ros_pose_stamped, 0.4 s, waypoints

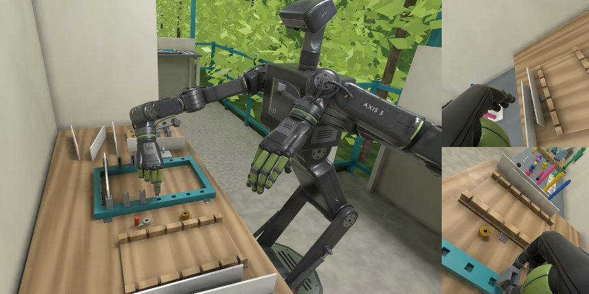R 551 24 926, 0 0 -100, 1 100 0, 9, tips 15 30 124, 15 63 126, 7 45 65, -10 42 57, -21 41 52. L 349 339 1106, -1 0 -100, -97 -25 1, 96, tips 15 12 123, 21 -106 124, 4 -106 125, -13 -107 122, -28 -104 102. Base. Camera 687 793 1434, -38 -82 -43, -92 39 7
right_pose: {position: {x: 0.5511, y: 0.0241, z: 0.9257}, orientation: {x: 0.005, y: 1.000, z: -0.002, w: 0.001}}
right_gripper: {position: 0.0087}
right_thumb: {thumb_x: 0.0146, thumb_y: 0.0302, thumb_z: 0.1243}
right_index: {index_x: 0.0152, index_y: 0.0629, index_z: 0.1257}
right_middle: {middle_x: 0.0067, middle_y: 0.0449, middle_z: 0.0648}
right_ring: {ring_x: -0.0098, ring_y: 0.0416, ring_z: 0.0574}
right_little: {little_x: -0.0214, little_y: 0.0412, little_z: 0.0524}
left_pose: {position: {x: 0.3493, y: 0.3388, z: 1.1058}, orientation: {x: 0.790, y: -0.613, z: -0.005, w: 0.001}}
left_gripper: {position: 0.0960}
left_thumb: {thumb_x: 0.0150, thumb_y: 0.0120, thumb_z: 0.1231}
left_index: {index_x: 0.0211, index_y: -0.1056, index_z: 0.1242}
left_middle: {middle_x: 0.0040, middle_y: -0.1062, middle_z: 0.1253}
left_ring: {ring_x: -0.0126, ring_y: -0.1069, ring_z: 0.1215}
left_little: {little_x: -0.0281, little_y: -0.1044, little_z: 0.1022}
base: {forward: 0.0000, left: 0.0000, turn_left: 0.000}

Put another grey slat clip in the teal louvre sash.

right_pose: {position: {x: 0.5486, y: 0.0230, z: 0.9216}, orientation: {x: 0.008, y: 1.000, z: 0.005, w: -0.007}}
right_gripper: {position: 0.0000}
right_thumb: {thumb_x: 0.0159, thumb_y: 0.0377, thumb_z: 0.1227}
right_index: {index_x: 0.0161, index_y: 0.0555, index_z: 0.1238}
right_middle: {middle_x: 0.0067, middle_y: 0.0449, middle_z: 0.0647}
right_ring: {ring_x: -0.0099, ring_y: 0.0418, ring_z: 0.0570}
right_little: {little_x: -0.0203, little_y: 0.0404, little_z: 0.0533}
left_pose: {position: {x: 0.3493, y: 0.3388, z: 1.1058}, orientation: {x: 0.790, y: -0.612, z: -0.005, w: 0.001}}
base: {forward: -0.0001, left: -0.0001, turn_left: 0.000}
